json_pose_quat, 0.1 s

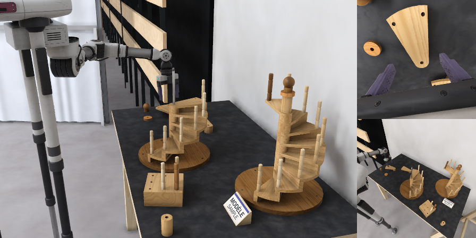R 808 115 110, 0 -16 -99, 100 -1 0, 88. Base. Camera -178 -1591 746, 49 80 -36, 85 -52 0
{"arm": {"position": [0.808, 0.115, 0.110], "rotation": [0.055, 0.710, 0.700, -0.056], "gripper": 0.088}, "base": [0.000, 0.000, 0.000]}

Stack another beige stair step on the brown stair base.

{"arm": {"position": [0.811, 0.131, 0.076], "rotation": [0.056, 0.691, 0.719, -0.055]}}
